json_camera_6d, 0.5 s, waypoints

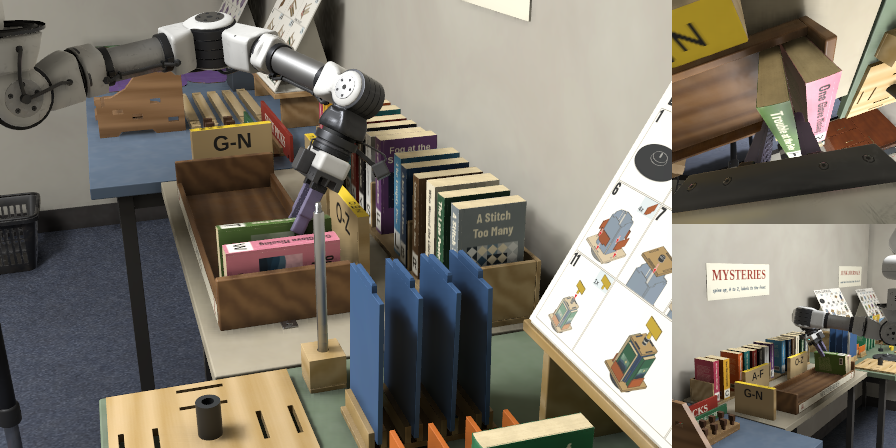R -62 -1 1400, -43 90 8, 25 20 -95, 30. Base. Camera 630, -2 -93 -37
{"arm": {"position": [-0.062, -0.001, 1.400], "rotation": [0.867, 0.389, 0.312, 0.250, 0.201, -0.947], "gripper": 0.030}, "base": [0.000, 0.000, 0.000]}

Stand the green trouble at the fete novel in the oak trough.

{"arm": {"position": [-0.061, 0.015, 1.401], "rotation": [0.866, 0.388, 0.315, 0.258, 0.192, -0.947], "gripper": 0.045}, "base": [0.000, 0.000, 0.000]}
